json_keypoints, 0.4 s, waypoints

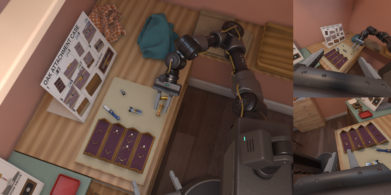R 402 -285 166, 17 78 -61, 97 -23 -2, 32. L 386 90 409, 42 -83 -37, -90 -42 -8, 110. Camera 381 379 1461, 6 -48 -88, -99 -15 2
{"right": {"points": [381.9, -378.5, 238.8, 376.8, -279.4, 166.6, 427.3, -291.1, 165.5]}, "left": {"points": [336.2, 189.3, 453.1, 327.7, 62.2, 403.9, 445.2, 116.8, 414.4]}}

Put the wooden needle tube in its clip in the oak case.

{"right": {"points": [391.8, -439.0, 147.4, 382.9, -349.1, 64.3, 433.8, -358.9, 64.4]}, "left": {"points": [336.5, 189.4, 452.9, 328.1, 62.4, 403.8, 445.6, 117.0, 414.3]}}
